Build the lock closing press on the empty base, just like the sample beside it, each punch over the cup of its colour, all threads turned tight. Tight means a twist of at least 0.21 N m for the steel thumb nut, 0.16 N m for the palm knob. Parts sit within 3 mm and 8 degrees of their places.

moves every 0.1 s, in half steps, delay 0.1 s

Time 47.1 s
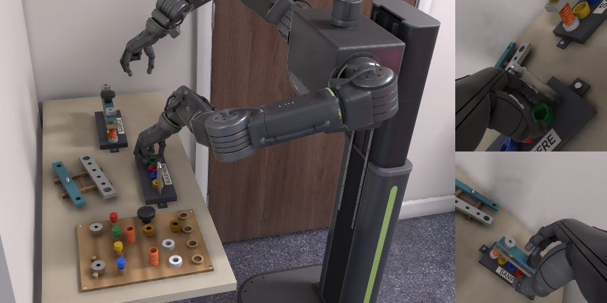C533 R447661606500600500404500473040t513513604i520566605m505566605r491534555l482532550e514614674 L458706565500600500600500510023t513480605i520444606m505445605r491464547l482464543e511647498

L518410437500498500500m500492501r500502505l501502503e494382443
Re497500497 L524416412500496500500r500501503l501502505e510392423
L529430393m500498500r500501504l500500503e526412407
Re497492497 L533442382499496498500r500502503l500500503e538416404
L534458375499496498500r500501503e548432402
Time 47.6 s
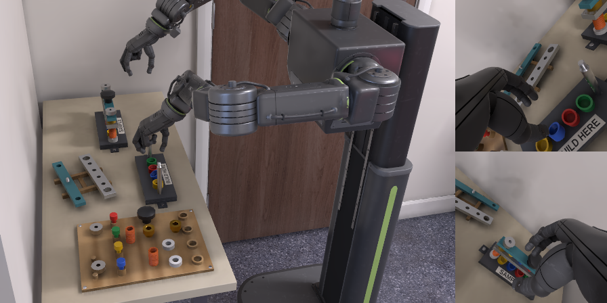C533 R447661606500600500404500473040t513513604i520566605m505566605r491534555l482532550e514614674 L462690550499600500599501511035t512485605i520437605m505437605r491466553l482466547e511625485

L535466373499494498500e556450400
L534476371l500500501e567468395
L535482368499496498500r500500501
L535492368499496498500
L536500370499494498500
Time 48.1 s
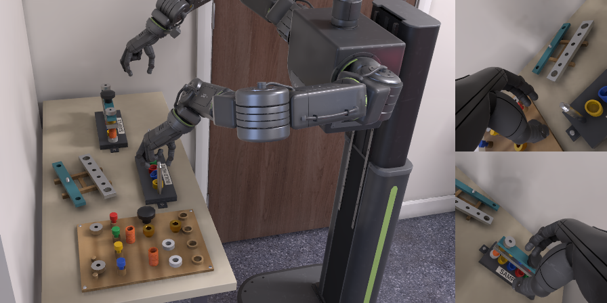C533 R447661606500600500404500473040t513513604i520566605m505566605r491534555l482532550e514613674 L469684523500600500599500514036t512485605i520437605m505437605r491466555l482467549e523615463

L535510373l501501500
L535522373499496498500
L533536378500496500500
L531550388500496500500
L524562412
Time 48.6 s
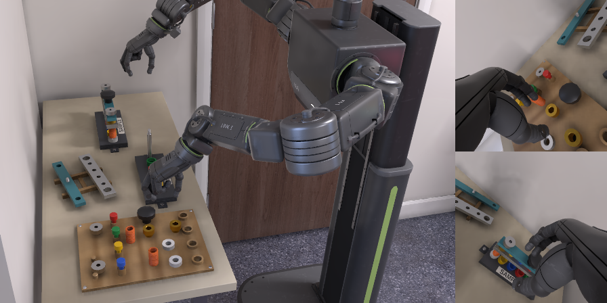C533 R447661606500600500404500473040t513513604i520566605m505566605r491534555l482532550e514613674 L475688496500600500598500518036t512485605i520437605m505437605r491467556l482467550e542618445

L518566442
L510556469e507524497
L506540489
L503522497
L502508499500498500500
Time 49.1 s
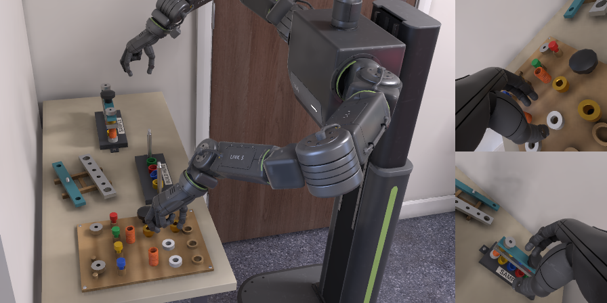C533 R447661606500600500404500473040t513513604i520566605m505566605r491534555l482532550e514614674 L477700485500600500598500518036t512485605i520437605m505437605r491467556l482467550e550624440

hold
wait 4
L501498502
hold
hold
L503500501
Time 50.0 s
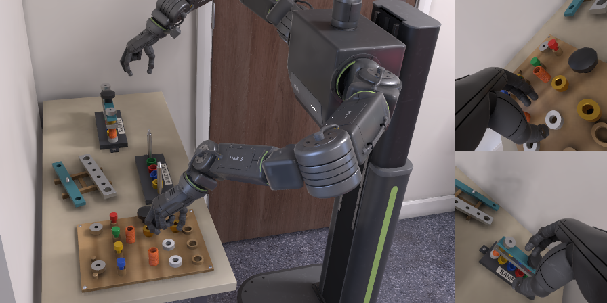C533 R447661606500600500404500473040t513513604i520566605m505566605r491534555l482532550e514614674 L477700486500600500598500519036t512485605i520437605m505437605r491467556l482467550e549625440

L503500501
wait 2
L503512501
L503526501
L503546501
L503556501t500497500i500503500m500502500
L502550499t500494500i500505500m500505500
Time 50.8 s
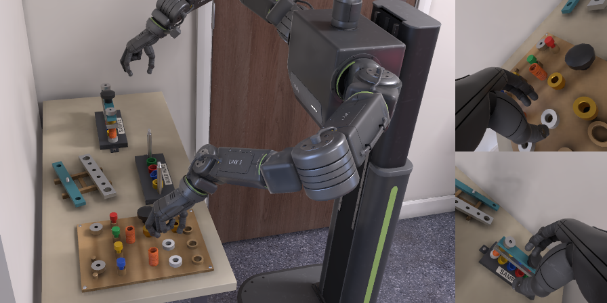C533 R447661606500600500404500473040t513513604i520566605m505566605r491534555l482532550e514614674 L478704486501600500598499519036t512485605i520437605m505437605r491467556l482467550e548627441

L503536501
L502518499t500495500i500505500m500505500
L503508501t500495500i500505500m500505500
Lt500495500i500505500m500505500
Lt500499500i499500500m499500500
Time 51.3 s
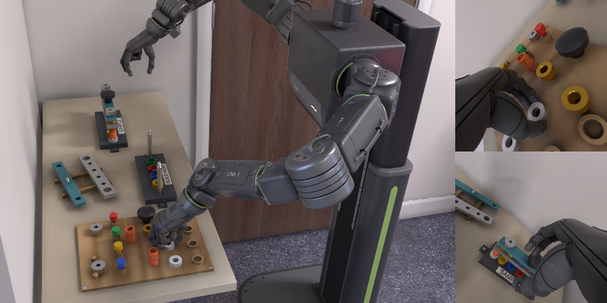C533 R447661606500600500404500473040t513513604i520566605m505566605r491534555l482532550e514614674 L478712486500600500598500519023t512479605i520443605m505443605r491467556l482467550e547632442

Lt501493498i499502499m500502499r500500499
L502498499t501487496i499505498m500504498r500500497l500500498
L500488500t502484495i499508498m500506497
L501472502t501486496m500506498l501500498e498482501
L498448514t501486496i499509498m500507498r500500498l501499498e493470503
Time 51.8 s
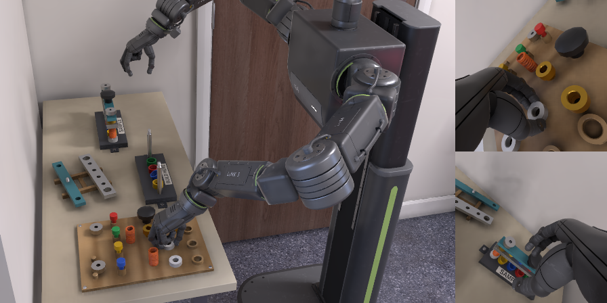C533 R447661606500600500404500473040t513513604i520566605m505566605r491534555l482532550e514614674 L478711486500600500598500519020t513476604i520443605m505444605r491467553l482467548e547631442

L496428530r500500498e485462507
L489418558500498500500r500500498l500500498e467462519
L484418582500496500500e449466532
L480426601500494500500r500500498l500500498e429468547
L478434608500494500500e421470559
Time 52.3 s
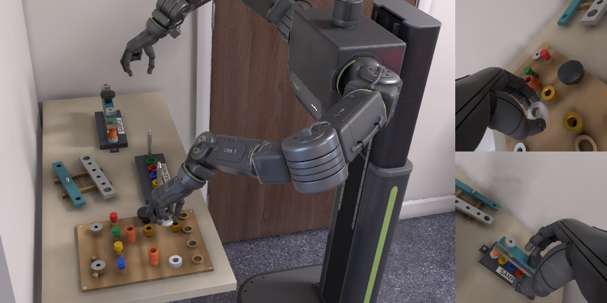C533 R447661606500600500404500473040t513513604i520566605m505566605r491534555l482532550e514613674 L476697494500600500598500520020t512476604i520444605m505444605r492467551l482467545e543624444

L477440615500494500500e415468573
L478448617500494500500r500499498l500499499e414456587
L477454615500494500500e417444599
L479464610e427430607
L483478595501496502500e442438600
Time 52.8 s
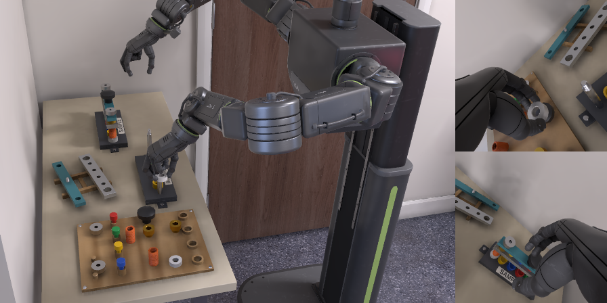C533 R447661606500600500404500473040t513513604i520566605m505566605r491534555l482532550e514613674 L471685518500600500597500525020t512476604i520444605m505444605r492466548l482466544e526616460

L488490576e458460582
L493504547e473490552
L496512521
hold
L502506499
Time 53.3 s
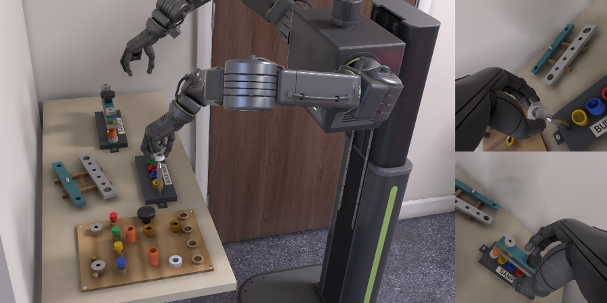C533 R447661606500600500404500473040t513513604i520566605m505566605r491534555l482532550e514613674 L468684534500600500596500527020t512476604i520444605m505444605r492466548l482466543e517608475

L502500499500500500500
hold
hold
L503510497
L505526496
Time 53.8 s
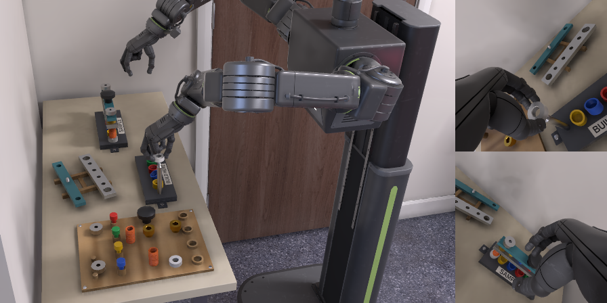C533 R447661606500600500404500473040t513513604i520566605m505566605r491534555l482532550e514613674 L468684534500600500596500527020t512476604i520444605m505444605r492466548l482466543e517609476

L505548496
L504562498
L503558497510500502500
L505548496518500505500
L506538493526500508500e515536465
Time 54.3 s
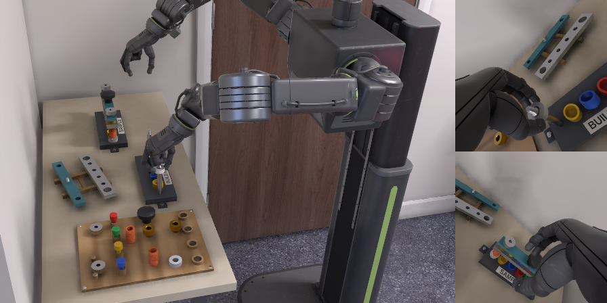C533 R447661606500600500404500473040t513513604i520566605m505566605r491534555l482532550e514613674 L468694534500600501596500527020t512476604i520444605m505444605r492466548l482466543e515615476

L506536493527500507500
L505536491527500507500
L506536493526500508500
L504540494521500508500
L504542494515500504500
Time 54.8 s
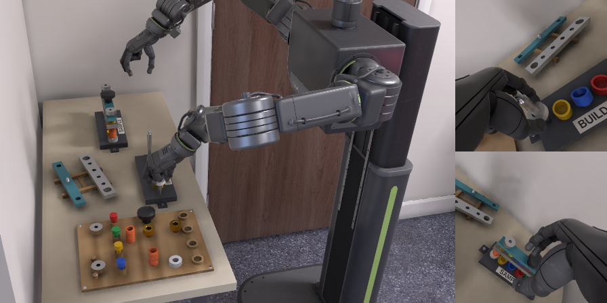C533 R447661606500600500404500473040t513513604i520566605m505566605r491534555l482532550e514614674 L468702533495598520596499527020t512476604i520444605m505444605r492466548l482466543e519624468

L503538497
L503528497t501490497i499506498m500505498r500499500
L504516498501500502500t500496499i500502499m500501499
Lt499500500i500499500m500499500r500501500
L502500499t499501500i500499500m500498500r500501500
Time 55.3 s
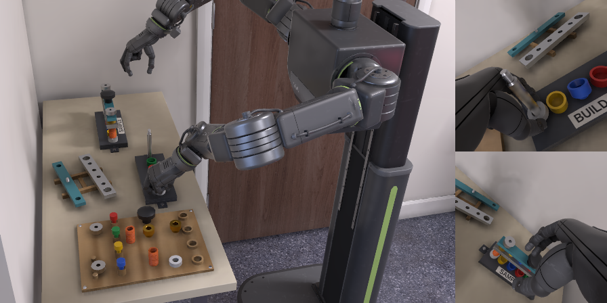C533 R447661606500600500404500473040t513513604i520566605m505566605r491534555l482532550e514614674 L468709533493596526596499527020t513477604i521443605m506444605r492465548l482466543e520631466

L502498499t499502500i500498500m500498500e497494503
Lt500503500i500498500m500498500
Lt500505500i500496500m500496500r500500501l500500501
Li499497500r500500502l500500502
Lr500499504l500501502
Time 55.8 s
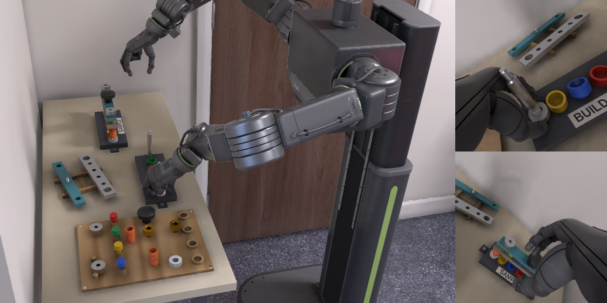C533 R447661606500600500404500473040t513513604i520566605m505566605r491534555l482532550e514614674 L468709533493596526596500527028t513481604i521440605m506441605r492466548l482466544e520631466

L501496497r500500504l501501505
L501484497r500500502
L502470499497500499500m500499501r500500502
L503456501488500497500r500500502
L502450504474500492500l500500501
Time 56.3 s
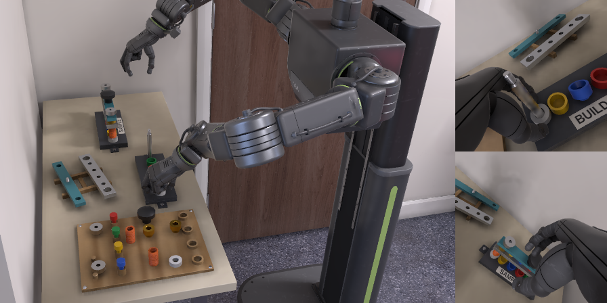C533 R447661606500600500404500473040t513513604i520566605m505566605r491534555l482532550e514614674 L468707533493596526596500527032t512483604i520438605m506438605r492466553l482467549e520629466

L500450504465500490500r500500502e468434556
L501450506459500488500e469430562
L502438504467500491500
L503426501480500494500
L505430491
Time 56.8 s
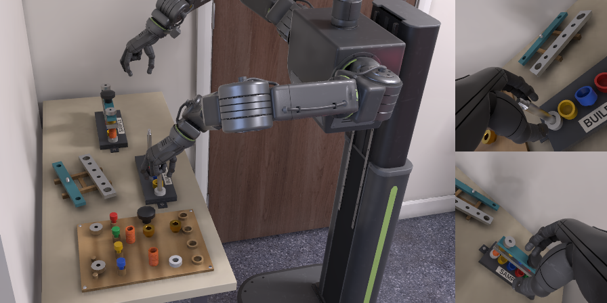C533 R447662606500600500404500473040t513513604i520566605m505566605r491534555l482532550e514614674 L468697533499600504596500527033t512483604i520438605m506438606r492466555l482467550e516617475

L508444479497498499500t500502500i500499500m500499500
L515464450500488500500
L521476420500478500500i500499500e536478449
L531488392500466500500e546486436
L535496377500460500500e550486436
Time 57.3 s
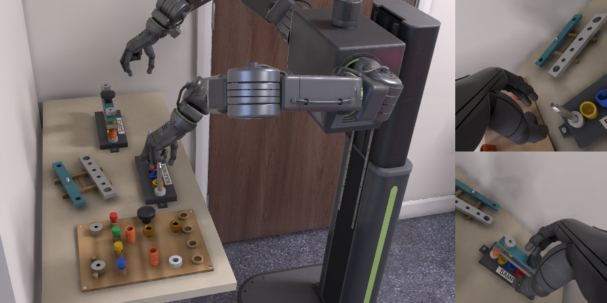C533 R447661606500600500404500473040t513513604i520566605m505566605r491534555l482532550e514614674 L470686526500600500595500532035t512485604i520437605m506437606r492466555l482467550e520609470

L536504370500456500500e552480444
L535510368500454500500e551482448
L533516369499452498500e551494448
L534522371499452498500e552510446
L535532373497452499500e550520449
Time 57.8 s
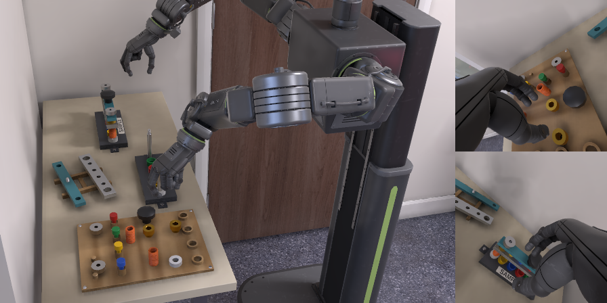C533 R447661606500600500404500473040t513513604i520566605m505566605r491534555l482532550e514613674 L476686499500600501580500560036t512485604i520437605m506437606r492466555l482467550e531606457

L534540380498454501500e544526456
L529548397498464501500e535532465
L522552422500474500500e523534474
L515548451499484498500e511536484
L509538476
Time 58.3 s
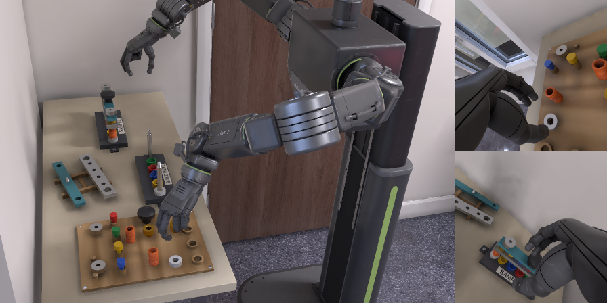C533 R447661606500600500404500473040t513513604i520566605m505566605r491534555l482532550e514613674 L482695476500600500559500581036t512485604i520437605m506437606r492466555l482467550e540611447

L503522492498498501500
hold
hold
hold
L503512501
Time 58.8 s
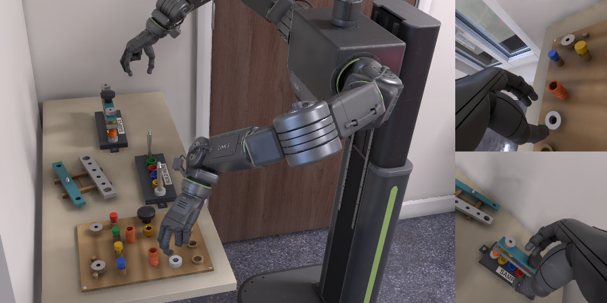C533 R447661606500600500404500473040t513513604i520566605m505566605r491534555l482532550e514613674 L483700473500600500556500583036t512485604i520437605m506437606r492466555l482467550e540615446

L503528501
L503546501
L502556499t500497500i500503500m500504500
L502550499t500495500i500505500m500506500
L502538499t500495500i500505500m500506500
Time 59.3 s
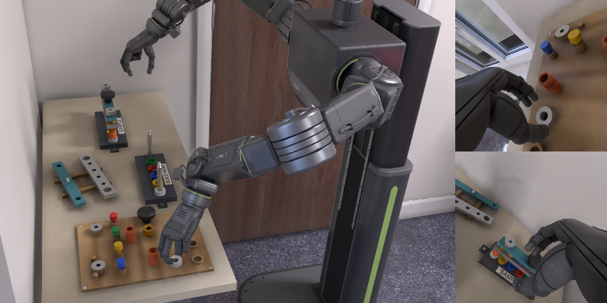C533 R447661606500600500404500473040t513513604i520566605m505566605r491534555l482532550e514613674 L483708473500600500556500583032t512484604i520438605m506439606r492466555l482467550e539619447

Lt500495500i500505500m500506499
L503508501t500496500i500505500m500506499
Lt500496500i500505500m500506500
Lt500499500i500501500m500501500
Lt501493498i500502499m499502499r500500499
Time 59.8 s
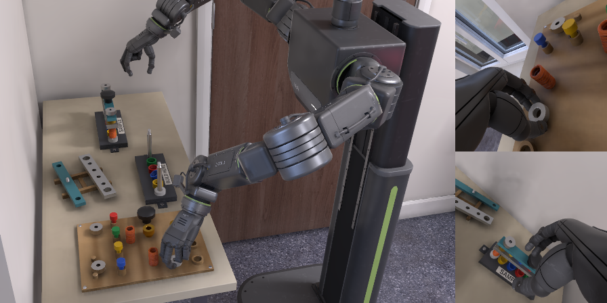C533 R447661606500600500404500473040t513513604i520566605m505566605r491534555l482532550e514613674 L483712473500600500556500583022t512480605i520445606m506446606r492466555l482467550e537622448

L502498499t501486496i499504498m499504497r500500497l500500498
L502486499t501484495i499507498m500506497
L502468504t501486496e504476498
L496442521500504500500i499509498m500507498r500500498l501500498e498464505
L490422546500512500500r500500498e492452512
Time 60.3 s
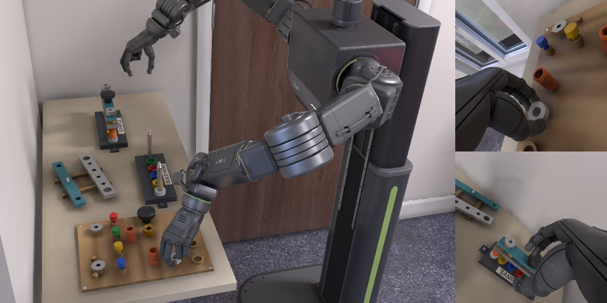C533 R447661606500600500404500473040t513513604i520566605m505566605r491534555l482532550e514613674 L483709473500600500556500583019t513477604i520444605m506446605r492466553l482467548e538621448

L481416574500522500500r500500498l500500498e481456522
L475420597500530500500e469456534
L471430612500534500500r500500498l500500498e457462546
L470440619500538500500e449462558
L468448624500538500500e446450570
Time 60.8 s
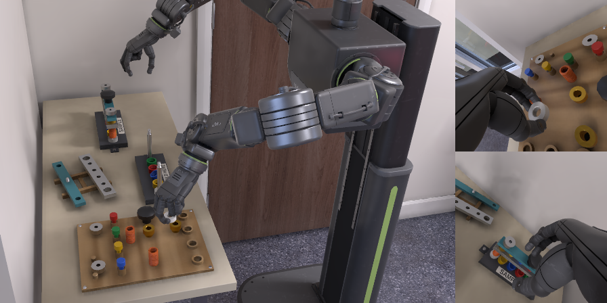C533 R447661606500600500404500473040t513513604i520566605m505566605r491534555l482532550e514613674 L478693491500600500570500571019t513477604i520445605m505446605r492466550l482467545e533611453

L469454626500538500500r499499498l500499499e446452579
L467458627500538500500e448464580
L468462628503538501500e455476575
L468468628503538501500e457488574
L468472628503540501500r500499499l500499499e458494578
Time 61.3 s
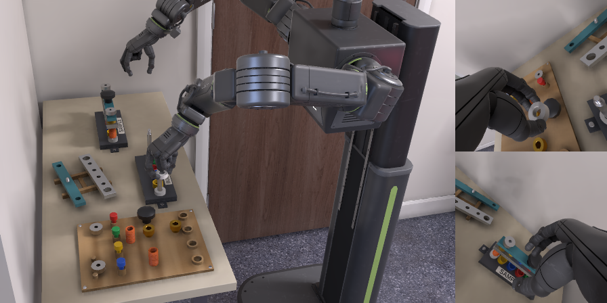C533 R447661606500600500404500473040t513513604i520566605m505566605r491534555l482532550e514613674 L471683518500600499587500549019t513477604i520445605m505446605r491465548l482466544e522603469

L466476629501540502500e460508573
L467478631500540500500
L467484631500538500500
L467488631503538501500
L467496631503536501500
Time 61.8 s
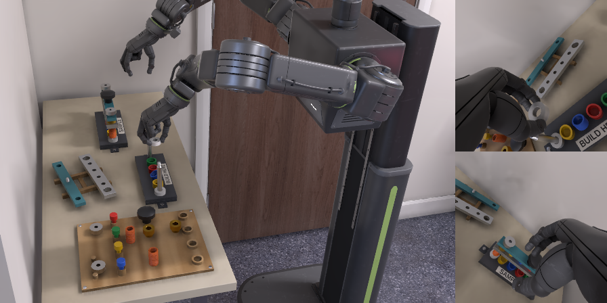C533 R447661606500600500404500473040t513513604i520566605m505566605r491534555l482532550e514613674 L464679547501600499598500522019t513477604i520445605m505446605r491465547l482465543e514603486

L469502626503534501500e470552579
L473514611501526502500e474570569
L477524589501516502500e479586556
L485530555e486578537
L493530527e493560519
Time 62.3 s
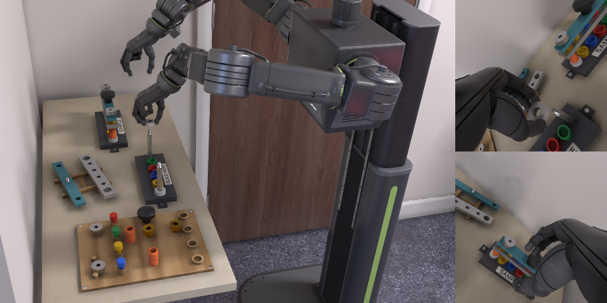C533 R447661606500600500404500473040t513513604i520566605m505566605r491534555l482532550e514613674 L457681571501600499600499502019t513477604i520445605m505446605r491465547l482465543e508614502

L498520505
L502510499503500501500
hold
hold
hold
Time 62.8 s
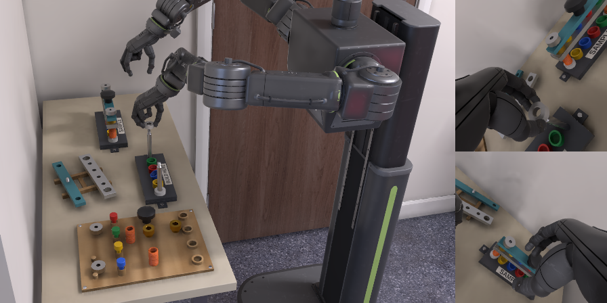C533 R447661606500600500404500473040t513513604i520566605m505566605r491534555l482532550e514613674 L457684573500600500600500501019t513477604i520445605m505446605r491465547l482465543e507622504

hold
hold
L503498497
hold
L503498497
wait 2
L503510497
L504524494e498530496
L504546494e501558493
L502560495e504584494
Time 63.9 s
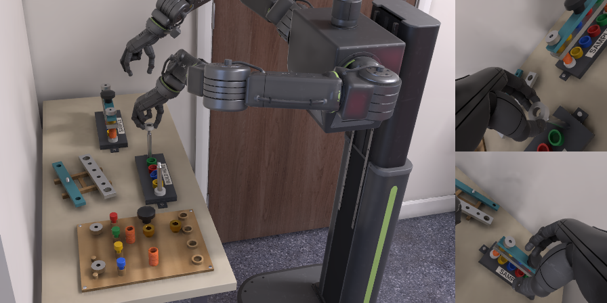C533 R447661606500600500404500473040t513513604i520566605m505566605r491534555l482532550e514613674 L457686573500600500600500501019t513477604i520445605m505446605r491465547l482465543e507623504

L502560495509500500500e508586483
L502550495519500503500e513580470
L503540492525500502500e517568460
L503536492528500503500e517554460
L503536492529500500500
